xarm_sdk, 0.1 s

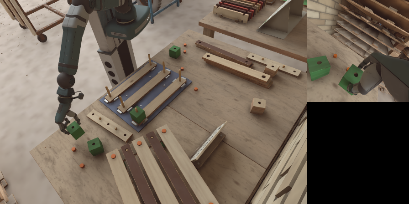R 137 -723 950, 23 -6 -97, -24 -97 0, 33, tips 15 13 124, 15 78 125, 6 44 63. Base. Camera 802 -977 1738, -35 53 -77, 90 43 -12
arm.set_servo_cartesian([137.1, -723.0, 949.7, 179.7, -13.9, -13.6])
arm.set_gripper_position(295)
arm.move_thumb(15.3, 13.0, 124.4)
arm.move_index(15.1, 78.1, 125.5)
arm.move_middle(6.3, 44.5, 62.8)
base.move(0.0, 0.0, 0.0)

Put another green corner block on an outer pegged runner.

arm.set_servo_cartesian([138.6, -699.2, 958.5, 179.8, -13.9, -13.6])
arm.set_gripper_position(159)
arm.move_thumb(16.2, 35.7, 120.6)
arm.move_index(17.4, 55.8, 120.7)
arm.move_middle(6.4, 44.6, 62.8)
base.move(-0.1, 0.0, 0.0)
